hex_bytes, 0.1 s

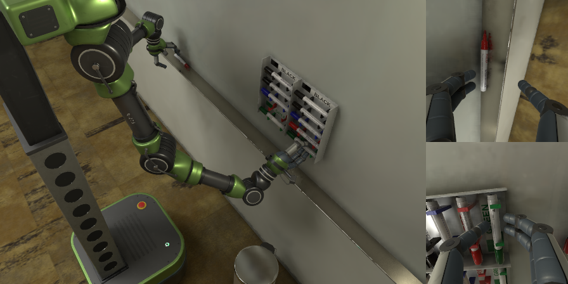R 291 993 843, 83 0 56, -1 100 1, 24, tips 0 -21 145, 12 21 147, -12 20 147. L -230 1118 1536, 45 84 31, -69 55 -47, 73, tips 0 46 146, 12 -44 147, -12 -45 147. Base. Camera 1153, -1 75 66, 100 2 0

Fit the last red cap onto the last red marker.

8007FF79A800800800CF18008008008008008008008008008008008008008008006A7800800800800800800800800800800800800
